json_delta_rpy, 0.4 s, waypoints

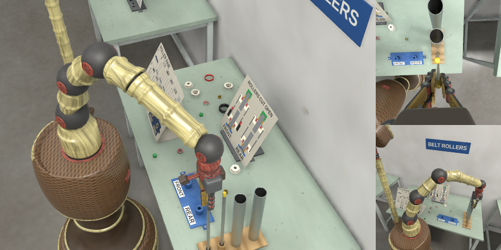R 599 -298 355, 0 0 -100, 48 -88 0, 11. Base. Camera 691 -1049 1539, -13 67 -73, 99 16 -3

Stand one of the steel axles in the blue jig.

{"arm": {"position": {"x": -2.0, "y": 6.3, "z": 61.5}, "rotation": {"roll": -0.1, "pitch": 0.0, "yaw": 0.0}, "grip": 0.00}}
